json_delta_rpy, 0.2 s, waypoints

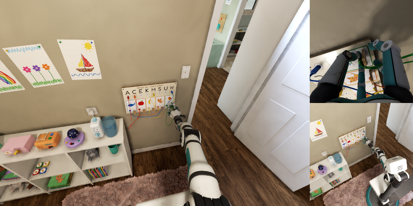R 929 -194 808, 100 0 0, 0 95 -31, 32, tips 0 -13 148, 41 -14 147, 26 35 146, -9 13 148, -46 -15 147. Base. Head -12 40. Camera 25 168 1668, 75 -16 -64, -21 -98 0

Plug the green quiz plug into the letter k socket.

{"arm": {"position": {"x": 1.2, "y": 0.2, "z": 15.3}, "rotation": {"roll": -0.1, "pitch": -0.1, "yaw": 0.0}, "grip": 0.10, "thumb": {"thumb_x": 0.0, "thumb_y": 3.1, "thumb_z": -1.4}, "index": {"index_x": -4.0, "index_y": 2.0, "index_z": 0.0}, "middle": {"middle_x": -2.4, "middle_y": -2.6, "middle_z": 0.0}, "ring": {"ring_x": 1.7, "ring_y": -3.2, "ring_z": -1.8}, "little": {"little_x": 5.0, "little_y": 1.0, "little_z": 0.0}}, "base": {"forward": 0.1, "left": 0.0, "turn_left": 0.0}}
